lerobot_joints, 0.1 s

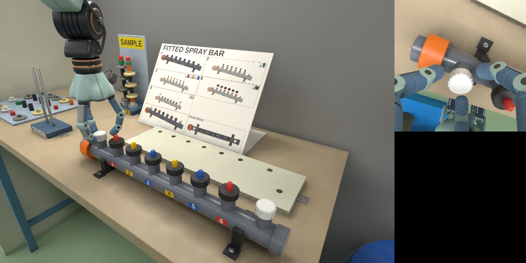R joints -27 27 107 -5 41 128, 412 219 93, -1 0 -100, -12 -99 0, 45, tips 0 -30 146, 27 14 146, -25 17 147. Torso joints 287. Base. Camera 118 -289 353, 73 52 -43, 58 -81 1
{"j1.pos": -27.1, "j2.pos": 27.0, "j3.pos": 106.7, "j4.pos": -4.7, "j5.pos": 40.5, "j6.pos": 127.7, "grip.pos": 31, "thumb_x.pos": 0.0, "thumb_y.pos": -30.1, "thumb_z.pos": 146.3, "index_x.pos": 27.3, "index_y.pos": 14.1, "index_z.pos": 146.2, "middle_x.pos": -25.0, "middle_y.pos": 16.6, "middle_z.pos": 146.8, "t1.pos": 287.1, "forward.pos": 0.0, "left.pos": 0.0, "turn_left.pos": 0.0}

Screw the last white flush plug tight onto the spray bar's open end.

{"j1.pos": -27.2, "j2.pos": 25.3, "j3.pos": 106.4, "j4.pos": -4.5, "j5.pos": 42.5, "j6.pos": 127.6, "grip.pos": 31, "thumb_x.pos": 0.0, "thumb_y.pos": -30.9, "thumb_z.pos": 146.1, "index_x.pos": 26.4, "index_y.pos": 14.6, "index_z.pos": 146.5, "middle_x.pos": -25.6, "middle_y.pos": 15.0, "middle_z.pos": 146.3, "t1.pos": 287.1, "forward.pos": 0.0, "left.pos": 0.0, "turn_left.pos": 0.0}
